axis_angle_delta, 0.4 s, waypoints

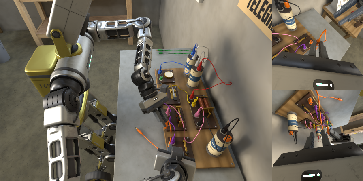R 425 -348 258, 26 70 -67, -94 34 0, 24. L 410 -225 231, 43 -66 -62, -81 -58 6, 10. Base. Camera 291 -582 845, 1 66 -75, 100 -4 -2

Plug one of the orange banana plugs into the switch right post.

right position: 0.0 0.0 0.0; rotation: 0.78 0.53 0.31 0.1
left position: 4.7 -4.0 -9.1; rotation: 0.68 -0.39 0.62 5.2; gripper: 0.0
